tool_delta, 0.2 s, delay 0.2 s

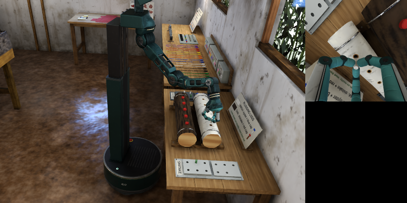R 405 898 1291, 0 100 0, -35 0 94, 7, tips 0 -12 135, 10 6 135, -11 6 135. Base. Camera 1063, 2 51 86, 100 -5 0

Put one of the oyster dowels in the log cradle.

R498501507500500500493t500505497i493495495m506496495 B500500500
